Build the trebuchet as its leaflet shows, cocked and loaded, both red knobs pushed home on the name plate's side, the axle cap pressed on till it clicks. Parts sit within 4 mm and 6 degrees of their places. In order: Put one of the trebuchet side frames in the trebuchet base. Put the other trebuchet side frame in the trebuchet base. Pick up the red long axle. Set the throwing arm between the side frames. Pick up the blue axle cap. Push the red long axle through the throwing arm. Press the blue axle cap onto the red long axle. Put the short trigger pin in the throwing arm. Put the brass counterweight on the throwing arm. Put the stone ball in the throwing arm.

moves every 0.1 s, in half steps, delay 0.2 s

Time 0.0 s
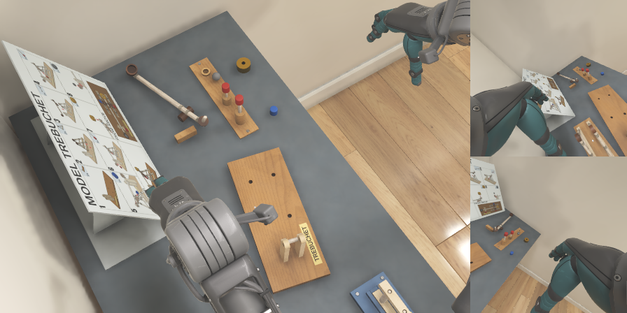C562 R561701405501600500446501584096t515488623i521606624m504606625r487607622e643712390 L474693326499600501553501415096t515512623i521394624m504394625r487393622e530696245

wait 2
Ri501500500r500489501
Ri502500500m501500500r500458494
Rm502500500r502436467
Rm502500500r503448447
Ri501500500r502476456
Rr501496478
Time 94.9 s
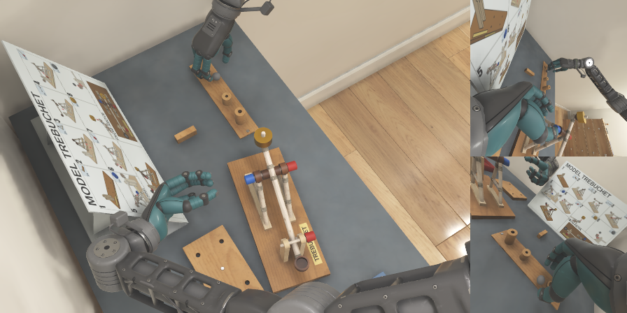C562 R478762447501600500431501427046t515516624i524577625m506577625r490540566e576686461 L476732358595501533529450418030t515476624i524431625m507430625r490460566e516694288

hold
R498514498500502500500t500505500i500495500m500495500
R498528498
R498530496t500505500i500495500m500495500
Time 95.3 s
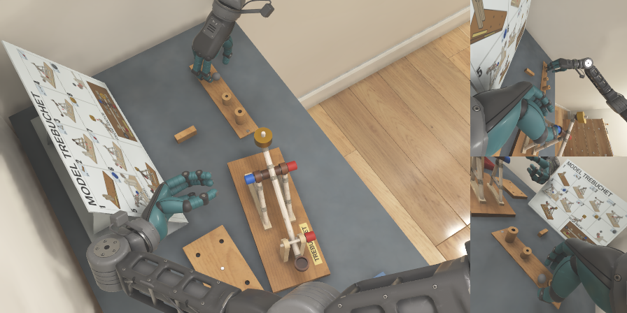C562 R477763447501600500431501428046t515516624i524577625m506577625r490540566e576686460 L476732358595501533529450418030t515476624i524431625m507430625r490460566e516694288

R500520500t500504500i500495500m500495500
Rt500504500
R500502502i500498500m500498500
Rt501508498i499496499m500497499r500500498
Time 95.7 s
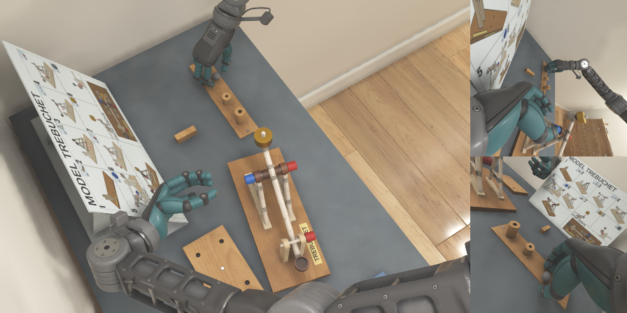C562 R477769447501600500431501428034t515522624i524570625m506571625r490540566e574688457 L476732358595501533529450418030t515476624i524431625m507430625r490460566e516694288

Rt500502500i500498500m500499500r500500501
Rt500504500i500495500m500495500r500500501
hold
Rt500503500i500495500m500495500
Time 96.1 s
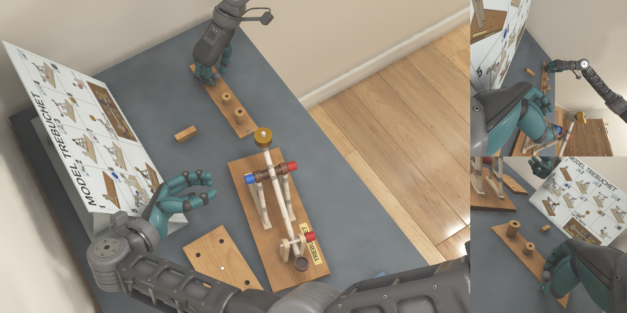C562 R477769447501600500431501428025t515527624i524567625m506568625r490540565e574688456 L476732358595501533529450418030t515476624i524431625m507430625r490460566e516694288

Rt500504500i500495500m500495500
Ri500495500m500495500
Rt500504500i500495500m500495500
Rt499500500i500499500m500499500
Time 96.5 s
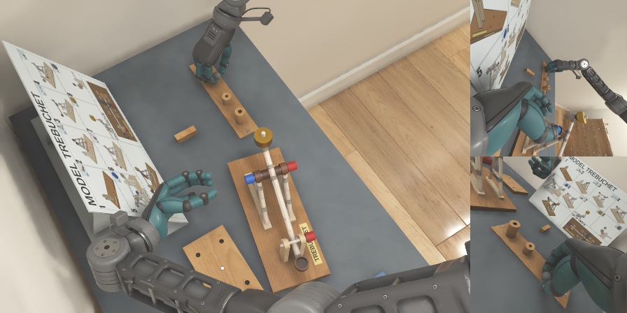C562 R477769447501600500431501428016t515530624i524561625m506562625r490540566e574688456 L476732358595501533529450418030t515476624i524431625m507430625r490460566e516694288

Rt500505499i499498499m500499499r500500499
Rt501509497i499497498m500497498r500500497
Rt501512496i499495498m500495497
R500498500m500495498r500500497
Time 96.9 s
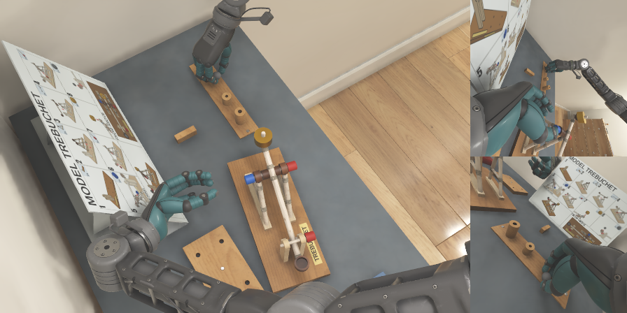C562 R477769447501600500431501428015t515531625i524560625m506560625r490540566e574688456 L476732358595501533529450418030t515476624i524431625m507430625r490460566e516694288

R500484498i499494498r500500497
R500466498
R500446496r500500497
R502430490r500500497e520470540
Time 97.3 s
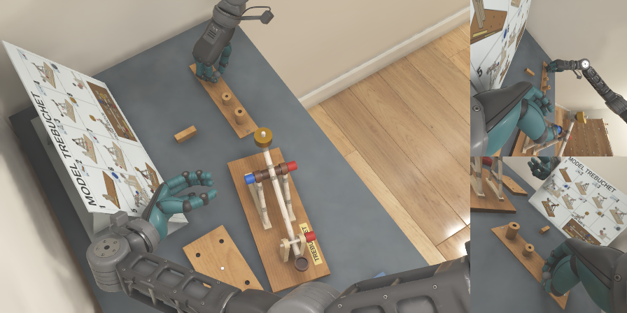C562 R477767447501600500430501428013t515532624i524560625m506560625r490540562e574688457 L476732358595501533529450418030t515476624i524431625m507430625r490460566e516694288

R508414478e524464546
R512404468r500501497e524462546
R514402458e522462540
R514402454e516462532
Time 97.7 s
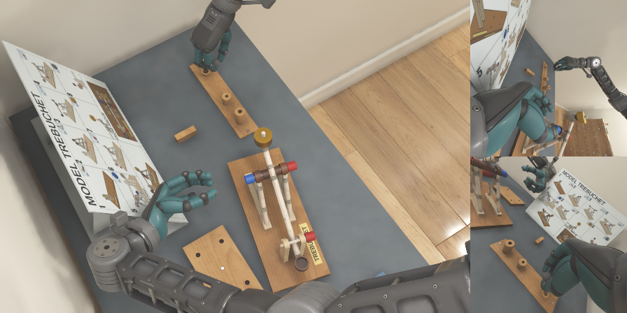C562 R478751444501600500430501428013t515532624i524560625m506560625r490540559e579682466 L476732358595501533529450418030t515476624i524431625m507430625r490460566e516694288

R516402452r500501499e512462526
R516404450e508464520
R520412440e506466516
R524422428m500494498r500501499
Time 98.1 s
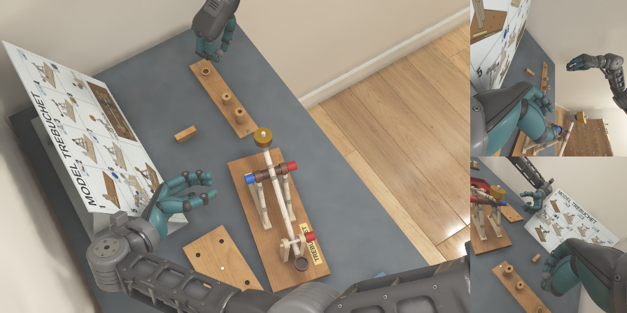C562 R482730434501600501430501428013t515532624i524560625m506560625r490542556e582674473 L476732358595501533529450418030t515476624i524431625m507430625r490460566e516694288

R528434418
R530444412
R532454406
R532462402498500500500
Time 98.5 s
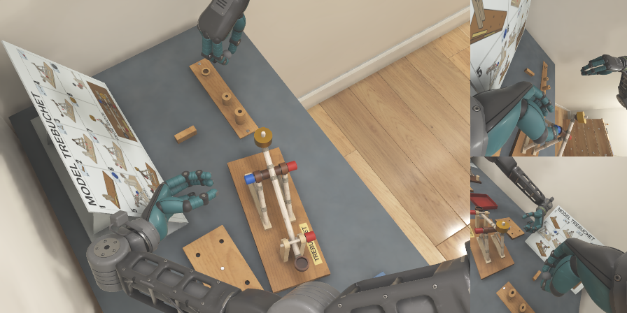C562 R487714418501600501430501428013t515532624i524560625m507560625r490543555e583668476 L476732358595501533529450418030t515476624i524431625m507430625r490460566e516694288

R534470398
R536474398e472486482
R536476398
R534476398
